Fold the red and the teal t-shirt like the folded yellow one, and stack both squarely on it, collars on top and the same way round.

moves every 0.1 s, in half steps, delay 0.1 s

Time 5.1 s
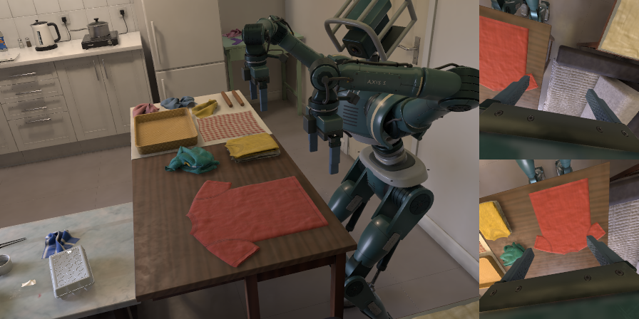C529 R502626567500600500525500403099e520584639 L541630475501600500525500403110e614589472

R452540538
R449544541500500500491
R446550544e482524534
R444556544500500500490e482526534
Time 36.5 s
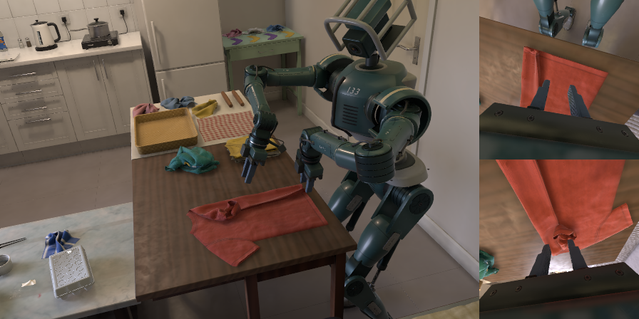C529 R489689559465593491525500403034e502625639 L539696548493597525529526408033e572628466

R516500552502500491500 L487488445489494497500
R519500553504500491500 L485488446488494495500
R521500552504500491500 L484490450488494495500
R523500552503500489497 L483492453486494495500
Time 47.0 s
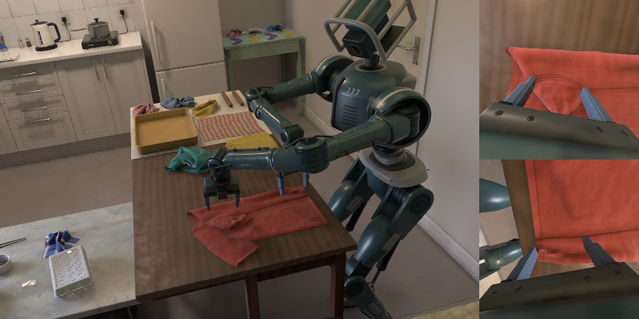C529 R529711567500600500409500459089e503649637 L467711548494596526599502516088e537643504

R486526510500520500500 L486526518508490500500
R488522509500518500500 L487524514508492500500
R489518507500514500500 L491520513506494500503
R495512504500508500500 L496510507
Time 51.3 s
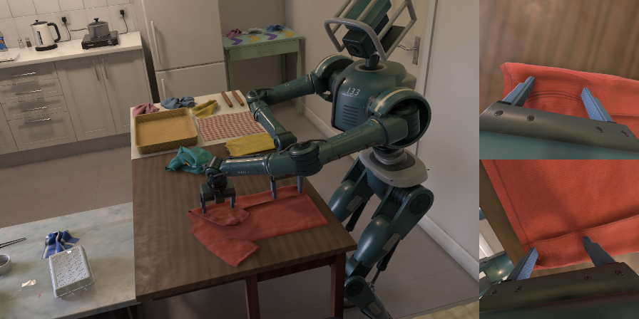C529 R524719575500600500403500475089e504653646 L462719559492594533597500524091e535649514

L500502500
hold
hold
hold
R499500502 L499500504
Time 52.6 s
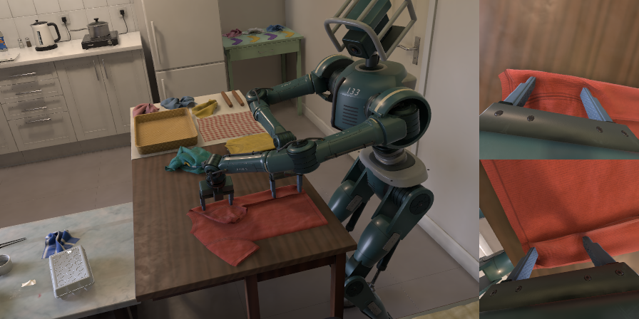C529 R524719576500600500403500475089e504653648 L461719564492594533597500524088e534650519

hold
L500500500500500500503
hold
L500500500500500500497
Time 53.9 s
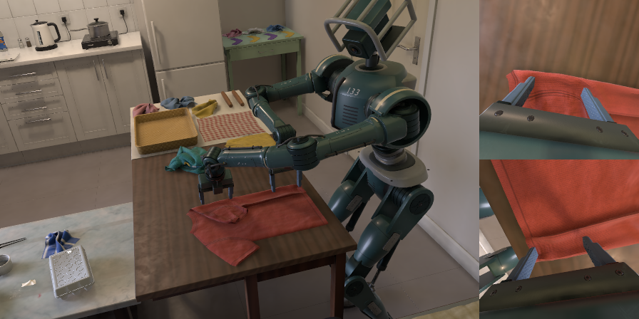C529 R524711576500600500403500475089e503648648 L461710564492594532597500524091e533643516

R504480493500482500500 L509476489492514502500
R507482488500476500493 L509478481491518505494
R510482485500472500500 L513478473488520503500
R516482481500470500494 L517478462486522504494
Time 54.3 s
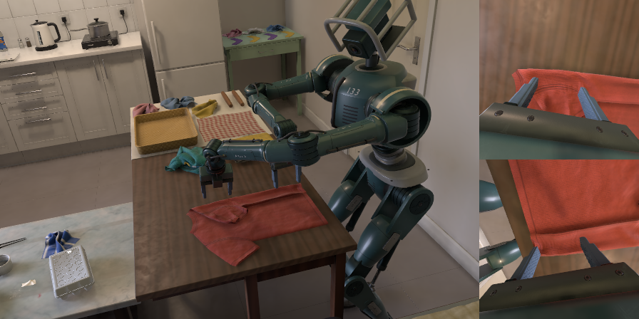C529 R525707574500600500408500461078e502646645 L463705561493596528599504513077e534639512

R520484476500470500500 L521480455486524504500
R521486469500468500493 L523482448486524504493
R524486466500468500500 L523482442485524504500
R527488463500466500493 L526484437485526504493
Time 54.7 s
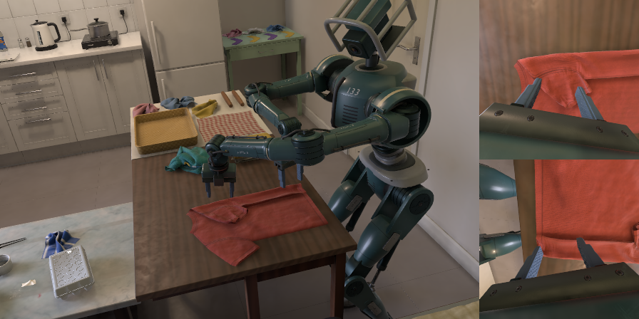C529 R530703568500600500421500439065e503644637 L468700549494598518599508493064e537635503

R529490461500466500500 L526486435485526504500e521472457
R529492461500464500493 L526490435485526504494
R527494463500464500500 L524492437485526504500
R525496464500464500497 L523494440485526504496
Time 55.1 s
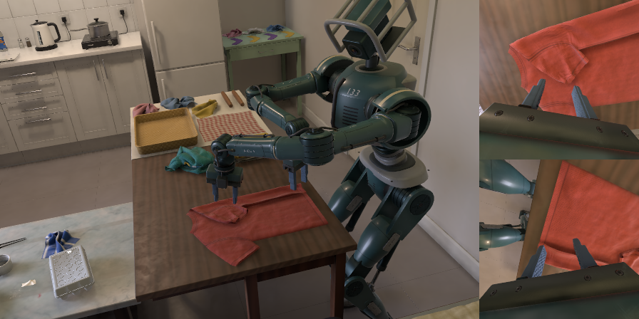C529 R535701560500600500437500422051e504643627 L473698537493599509596509475051e542630494

R522500465500466500500 L521498447488524501500
R520500466500466500497 L516500452493522498497
R518502468498464501500 L514502453497518497500
R518502468498464501497 L516504452497518497500
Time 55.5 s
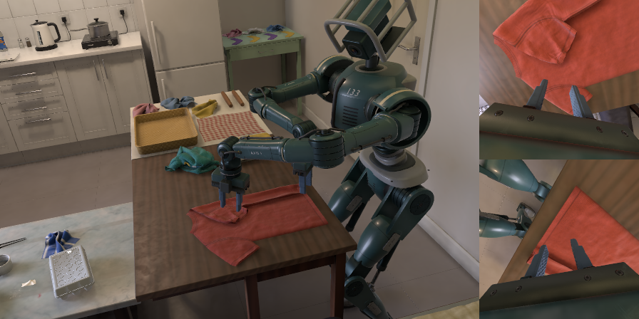C529 R540701553500600500459500409045e507643619 L477698526493600503590508458044e546630487

R518504468500466500500 L515504456497518497500
R516504469500468500500 L514506459499518496495e512494484
R515506471500470500500 L512508459499516496500e514498484
R515506471499472498495 L510508462497514497500
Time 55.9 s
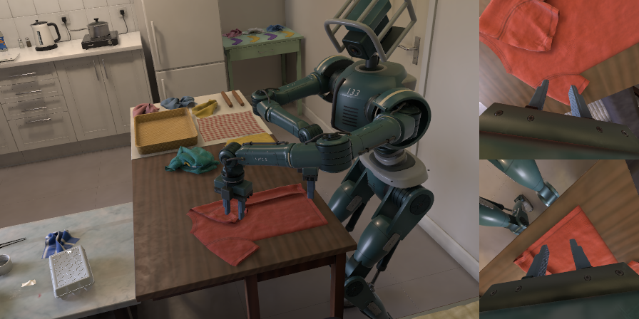C529 R543702546500600500484500401042e510642612 L480699516496600503584505446039e550630483

R515508471499472498500 L511510464497514497500
R513508473498472501500 L509510466498514499496
R512508476498476501500 L510510468499514498500
R511508478500478500497 L509510473499512496500
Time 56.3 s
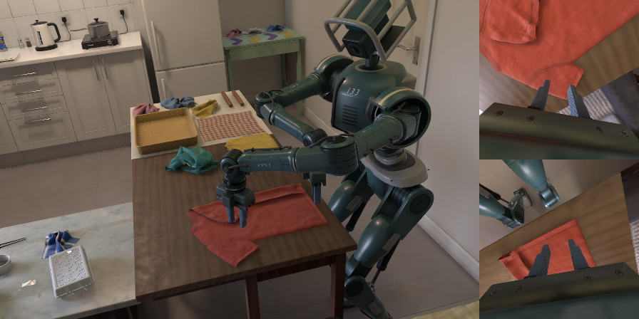C529 R547704540500600500506500400037e513643606 L483701508498600502577503437035e553631480

R509508481500480500500 L506510476497510497500
R509508481500480500500 L504510476498510499497
R508508483498482501500 L504510478499510498500
R506506486498486501500 L503508482499508498500
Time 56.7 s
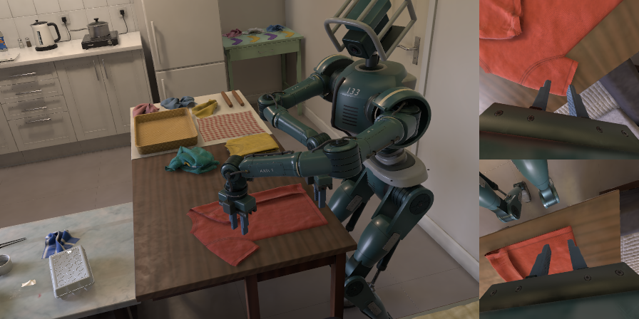C529 R548705536500600500519500402034e515644602 L484703503500600501573501432032e554632479

R502504491500492500500 L502506491
hold
hold
hold
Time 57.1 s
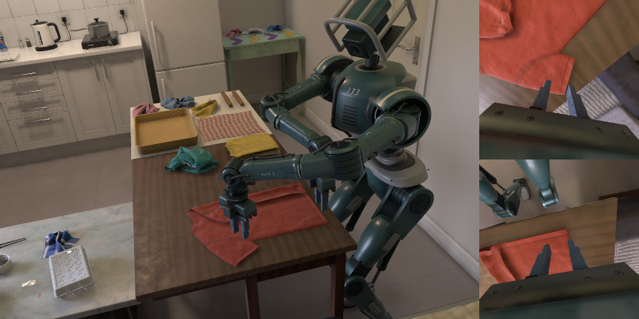C529 R549706535500600500524500403034e516644601 L484704501501600500571500430032e554633479

R501506498500500500497 L501508498501500502500
R501514496 L500516494
R503522495502500501500 L501526489501500502500
R502526493 L501530487502498501497
R502528493504500501500 L500534485503498503500
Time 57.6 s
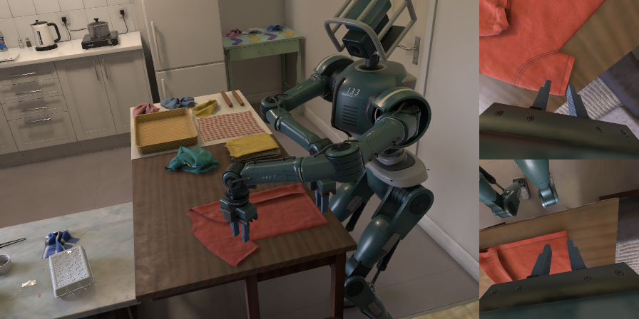C529 R549710534500600501524501403031e517646600 L484708500499600501571501430032e555635478

R502530493 L500536485e507510496
R502528493502500501500 L501534487501500504500
R502526491502500501497 L501530489
R502522493502500501500 L501526489502498501500
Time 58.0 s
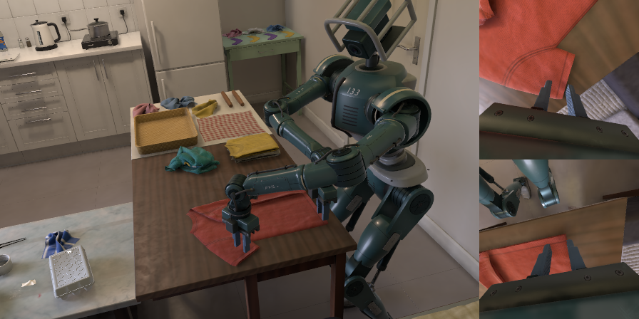C529 R549716532499600504524504403030e520649597 L485715497497600502572504430029e556638477

R501518496 L500520492
R499510498 L501512496501500502500
hold
hold
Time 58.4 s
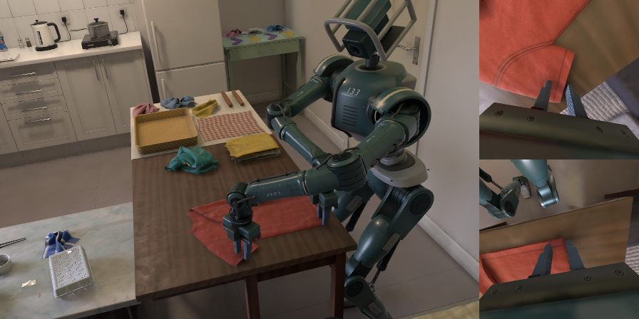C529 R550719531499600505524505403028e521650596 L485719496496600503572505431029e556640477

hold
L500502500
R500502500 L500504500
R500504500 L500506500
R500506500 L500508500
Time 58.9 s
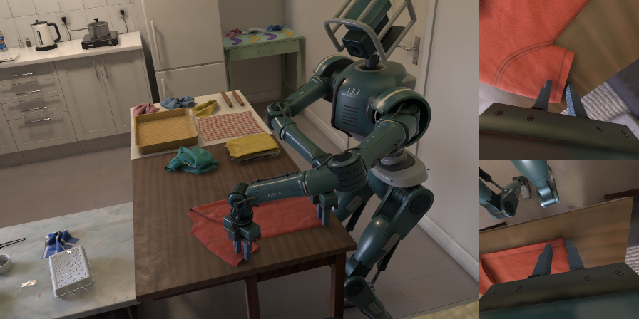C529 R550719531499600505524505403028e521650596 L485719496496600503572505431029e556640477

R500506500 L500508500
R500506500 L500508500
R502506499 L500506500
R502506499 L500506500
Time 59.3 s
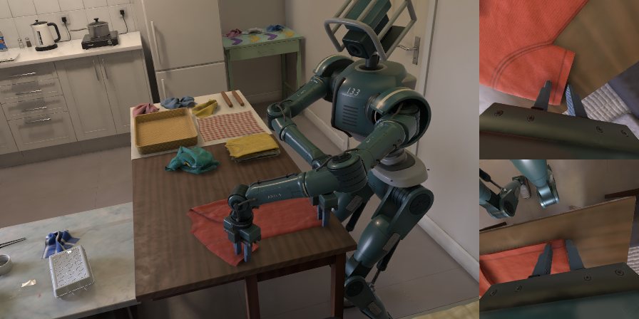C529 R550720531499600505524505403028e521651596 L485721496496600503572505431029e556641477

R500504500 L500506500
hold
hold
R499504502502500499496 L499508502500500500494
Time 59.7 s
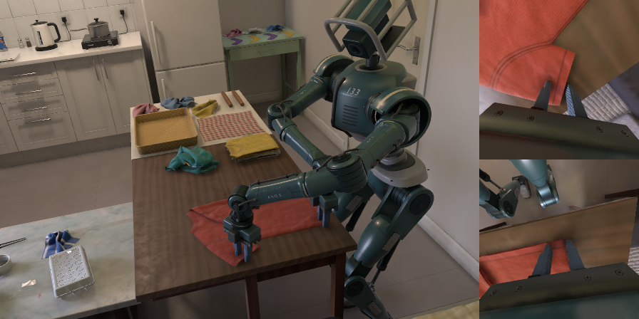C529 R550721531498600505524505403028e522651596 L485721496496600503572505431029e556641477

L497508503
R499504504500500500492 L495506505500500500492
R497504505 L497508505
R497506505500500500497 L497508503499500498494
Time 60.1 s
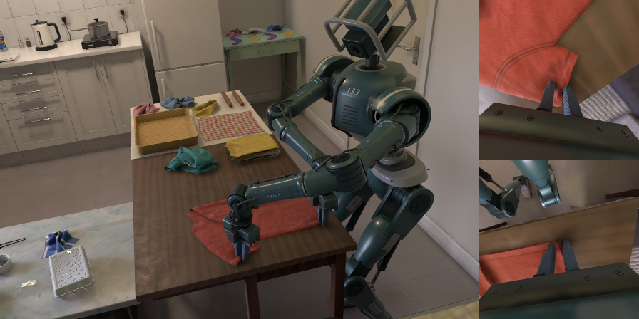C529 R550721532498600505524505403016e521651596 L484721496495600503572505431018e555641478

R498506507 L497508503
R498504507500500500495 L499508502500500500497
R496506507 L497508503500500500500
R497506505499500498497 L499508502499500498497
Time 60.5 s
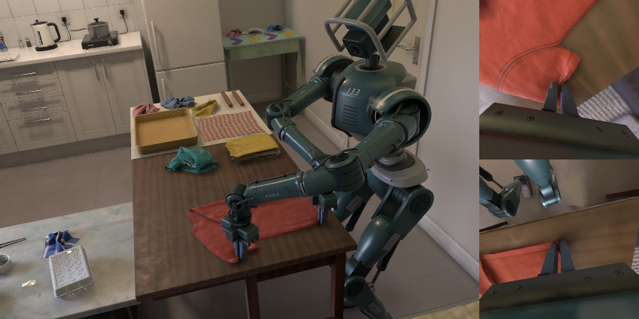C529 R549721533498600505525505403007e520650597 L483721497495600503572506431009e554642479

R497506505 L497508503
L499508502
R499504502
hold
R499506502
hold
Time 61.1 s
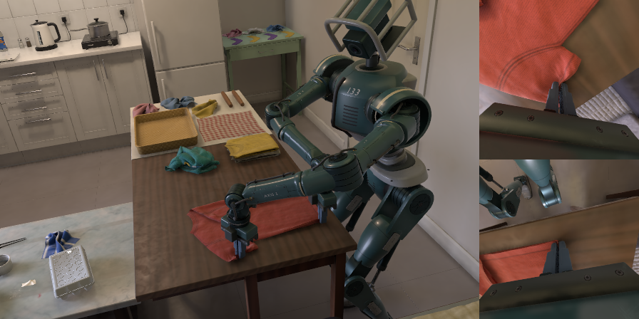C529 R549721534499600505525505403003e520651598 L482721498496600503572505431005e554642479

hold
hold
hold
hold
hold
hold
hold
hold
hold
hold
hold
R499508502
hold
R499506502
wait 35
R497502503500502500500 L501502502499502498500
R497500503498502501500 L499494504498506499500
R499496502496500501500 L498484507496508499500
R499492502496500499500 L498478509493508498500
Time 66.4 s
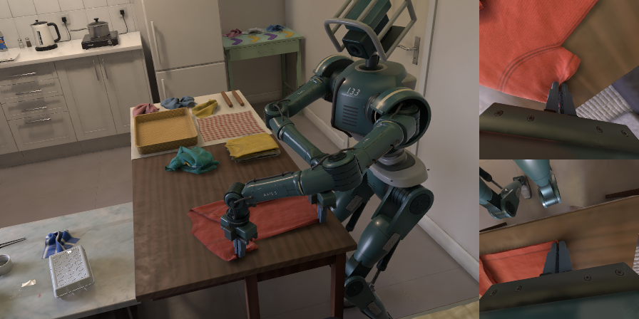C529 R549720534499600503524503403003e519650599 L482719499497600501569503428004e553641480

R499490504496500499500 L498476509493508498500
R497490505496500499500 L498474509493510498500
R499490502496500499500 L498474509493510498500
R497490503496500499500 L497474511493510498500
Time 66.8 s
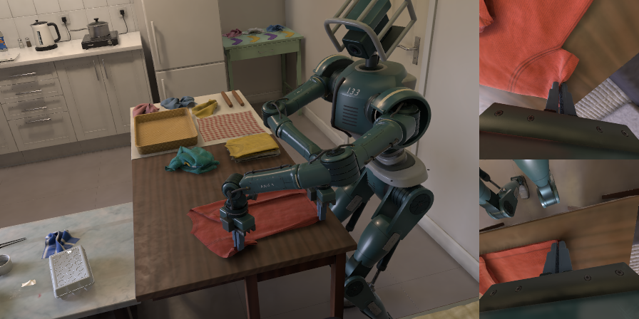C529 R549718535500600500524500403003e517649601 L482714500498600497565498424004e552638481

R497488505496500499500 L496472516493512496500
R500488506493500498500 L497472518493512496500
R500488506493500498500 L496472516491512496500
R498490507495500497500 L495474518491514496500
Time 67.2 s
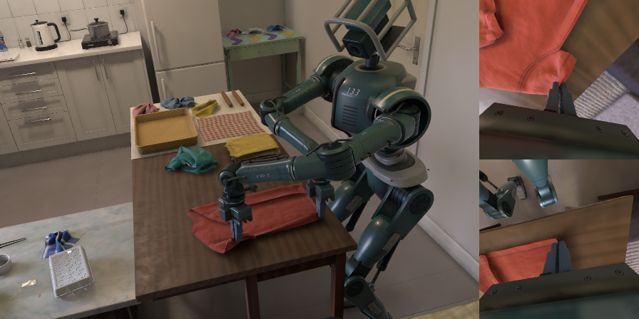C529 R548716536501600496524496403003e515648604 L481708503500600491558492419004e549634483

R498490509495500497500 L495476520491514496500
R498490509493500498500 L494476522491514496500
R498490509491500498500 L493476527491514498500e485480521
R497490511489500499500 L493478529489514499500e485476523
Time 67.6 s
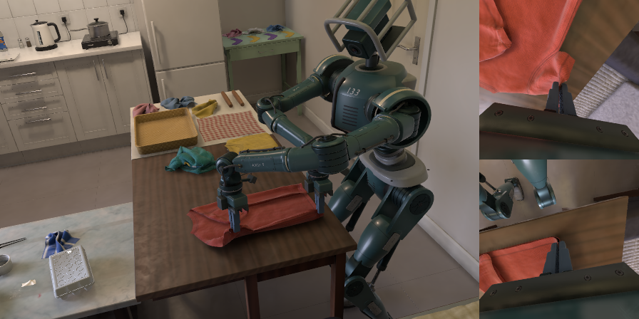C529 R548713538502600491524490403003e512648609 L480703508501599484548485414004e546631488

R495490514489500497500 L492478531490516501500
R495492514489500497500 L491478536490516501500
R496492516489502497500 L490478540492516500500
R496492516489502497500 L489480542491516498500
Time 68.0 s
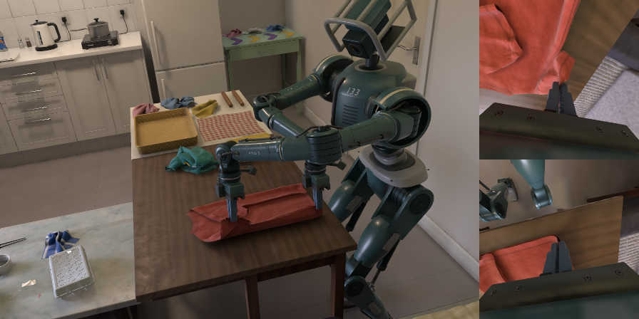C529 R547711541504598482523482405003e509648616 L478698516499597477538479410004e543627493

R495494518489500497500 L489482542489516499500
R497494518487498497500 L489484542490516501500
R497496518487500497500 L491490542490516501500
R496498516489500497500 L490494540489516499500
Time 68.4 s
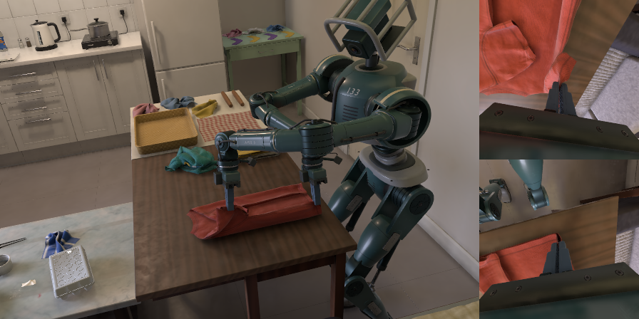C529 R546710545506596473523472407003e506649624 L476695525495595470527472408004e539626500

R495500514486500495500 L490500540487516497500
R495502514484500496500 L490504538484516496500
R496504516484500496500 L490510538484516494500
R496504516484500496500 L492514538484516494500e482502557
